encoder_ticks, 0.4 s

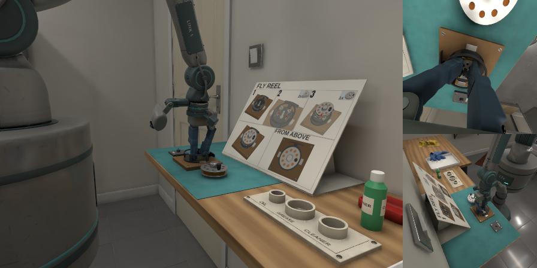R joints 0 45 116 24 18 -92, 521 32 32, 5 13 -99, -94 35 0, 15. Torso joints 253. Base. Camera -20 -566 248, 68 71 -18, 73 -69 0
2047,2555,3366,2318,2255,1002,15,253,0,0,2048

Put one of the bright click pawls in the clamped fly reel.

2047,2553,3367,2317,2256,1003,30,253,0,0,2048
